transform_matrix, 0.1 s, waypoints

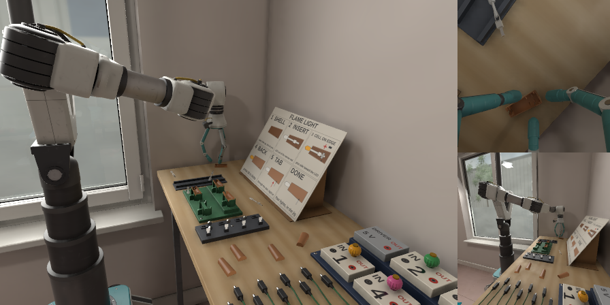R 558 238 36, 0 0 -100, -17 99 0, 37, tips 0 -25 199, 21 12 199, -22 12 199. Base. Camera 168 -924 492, 34 88 -33, 93 -36 0
matrix: -0.986 -0.165 -0.002 0.558 -0.165 0.986 -0.001 0.238 0.002 -0.001 -1.000 0.036; gripper: 0.037; thumb: 0.000 -0.025 0.199; index: 0.021 0.012 0.199; middle: -0.022 0.012 0.199
base: 0.000 0.000 0.000

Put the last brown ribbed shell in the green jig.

matrix: -0.986 -0.165 -0.002 0.559 -0.165 0.986 -0.001 0.239 0.002 -0.001 -1.000 0.013
